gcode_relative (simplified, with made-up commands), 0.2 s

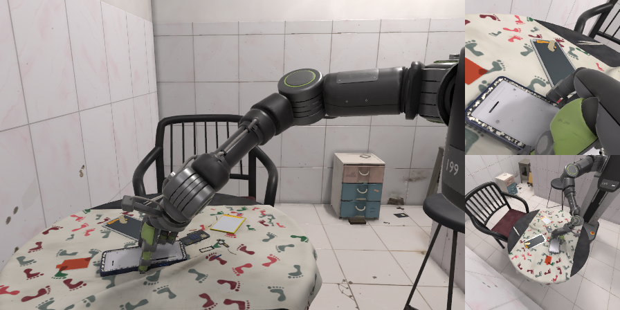R 621 -157 18, 36 13 -92, 33 -94 0, 49, tips 15 8 113, 17 96 110, 7 50 61, -12 48 55, -26 46 51. Camera 399 429 383, 6 -96 -26, -100 -6 -1

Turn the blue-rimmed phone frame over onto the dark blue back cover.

G91 G1 X0.6 Y0.3 Z1.7 A0.0 B0.0 C0.0 S34.5
